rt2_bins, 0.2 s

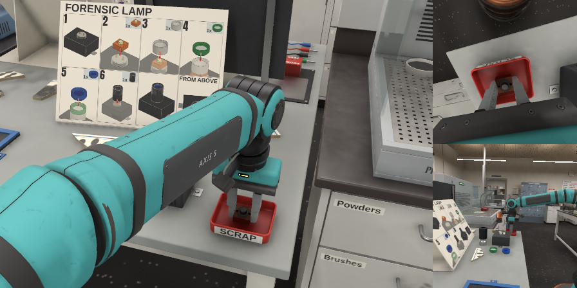R 621 86 26, 0 0 -100, -36 93 0, 31. Camera 156 -203 561, 65 50 -57, 62 -79 2

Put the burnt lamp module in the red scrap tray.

0 128 128 125 128 128 128 205
